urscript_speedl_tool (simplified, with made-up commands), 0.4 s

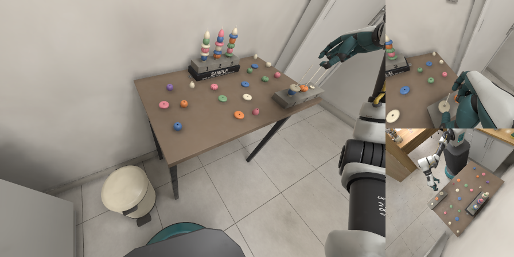R 445 212 473, -36 92 18, 45 0 90, 31, tips 16 15 107, 16 79 108, 6 44 74, -10 40 66, -21 39 60. Base. Head -14 37. Camera 409, 5 79 62, 100 -6 0

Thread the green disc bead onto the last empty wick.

speedl(in_tool([0.134, -0.063, 0.131, 0.12, -0.03, -0.26]), a=5)
rq_move(172)
set_thumb([0.000, 0.000, 0.000])
set_index([0.000, 0.000, 0.000])
set_middle([0.000, 0.000, 0.000])
set_ring([0.000, 0.000, 0.000])
set_little([0.000, 0.000, 0.000])
set_base([0.000, 0.000, 0.000])
set_head([0.00, 0.00])
